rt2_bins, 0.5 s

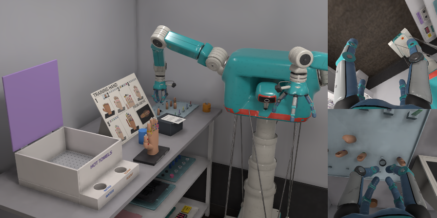R -151 -652 77, 2 0 -100, 73 -68 2, 24, tips 0 -18 123, 19 0 123, 0 19 123, -19 0 123. L 488 147 350, 0 0 -100, 0 -100 0, 126, tips 0 73 123, 73 0 123, 0 -73 123, -73 0 123. Base. Camera 2021 205 921, -87 -33 -36, -36 93 0

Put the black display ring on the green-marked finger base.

0 129 128 97 126 129 126 180 128 122 128 133 128 128 128 133 128 123 128 128 128 128 128 128 128 128 0 128 128 128 128 128 128 128 128 128 128 128 128 128 128 128
